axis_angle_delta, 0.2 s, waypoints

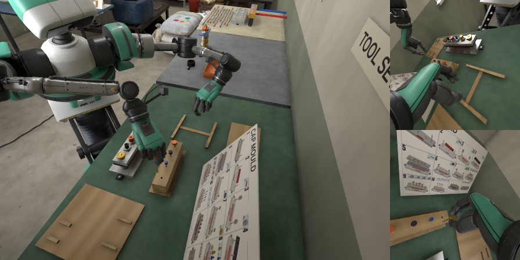R 561 78 158, 1 -1 -100, 100 -2 1, 10, tips 15 32 124, 24 56 126, 6 59 125, -10 42 57, -22 42 52. L 435 367 133, -1 -1 -100, 0 100 -1, 31, tips 15 -24 125, 24 -70 126, 7 -70 126, -10 -40 66, -21 -39 60. Base. Camera 968 -104 702, -56 46 -70, 60 80 4

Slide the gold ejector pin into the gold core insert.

right position: -4.2 0.3 1.5; rotation: 0.02 0.01 1.00 10.4; gripper: 0.0; thumb: 0.2 0.9 -0.2; index: -0.1 -0.5 -0.2; middle: 0.0 -0.4 -0.2; ring: -0.1 0.1 -0.1; little: 0.0 0.0 0.0
left position: -0.1 0.0 0.1; rotation: 0.64 -0.76 0.10 0.1; thumb: 0.0 0.0 0.0; index: 0.0 0.0 0.0; middle: 0.0 -0.1 0.0; little: 0.1 0.0 -0.1
base: 0.0 0.0 0.0
